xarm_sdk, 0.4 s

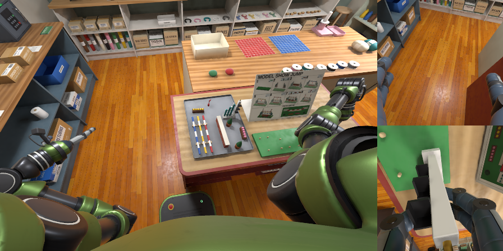R 404 -835 133, 10 -25 -96, 99 -2 11, 0, tips 0 -10 145, 12 7 146, -12 8 146. L 420 398 309, 81 14 -58, 17 -98 0, 126, tips 0 75 145, 12 -74 147, -12 -74 147. Base. Camera 100 -13 804, 51 -8 -86, -16 -99 0
right.set_servo_cartesian([404.1, -835.1, 133.0, 173.6, 14.3, 87.4])
right.set_gripper_position(0)
right.move_thumb(0.0, -9.7, 144.8)
right.move_index(11.5, 6.9, 146.2)
right.move_middle(-11.5, 7.9, 146.4)
left.set_servo_cartesian([419.9, 398.0, 308.6, 180.0, -54.8, 10.1])
left.set_gripper_position(850)
left.move_thumb(0.0, 75.2, 145.4)
left.move_index(11.5, -74.1, 146.5)
left.move_middle(-11.5, -74.1, 146.5)
base.move(0.0, 0.0, 0.0)

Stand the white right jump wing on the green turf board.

right.set_servo_cartesian([404.3, -834.9, 120.0, 173.7, 14.3, 87.4])
right.move_thumb(0.0, 2.6, 139.5)
right.move_index(11.5, -3.0, 141.7)
right.move_middle(-11.5, -4.9, 140.5)
left.set_servo_cartesian([419.6, 398.3, 308.5, 179.9, -54.8, 10.1])
